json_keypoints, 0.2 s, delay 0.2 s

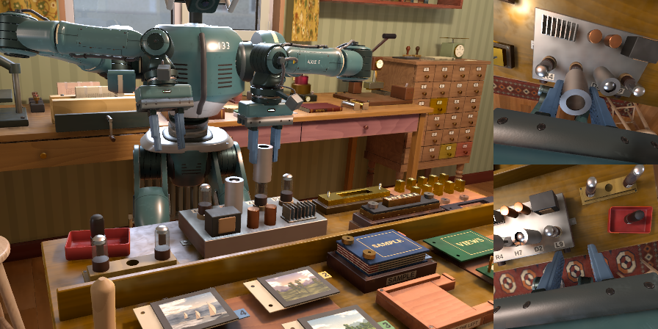R 452 -128 891, 34 6 -94, 19 -98 0, 39. L 473 72 862, 0 0 -100, 17 -99 0, 39. Camera 1402 -241 1142, -92 27 -29, 27 96 4
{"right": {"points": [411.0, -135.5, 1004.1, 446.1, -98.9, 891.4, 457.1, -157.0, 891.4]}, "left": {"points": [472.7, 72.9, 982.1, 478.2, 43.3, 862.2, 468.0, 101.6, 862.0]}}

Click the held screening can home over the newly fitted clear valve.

{"right": {"points": [411.8, -136.1, 1004.1, 446.8, -99.8, 891.3, 457.6, -157.9, 891.5]}, "left": {"points": [472.6, 73.2, 926.1, 477.5, 47.7, 806.2, 468.8, 97.5, 805.9]}}
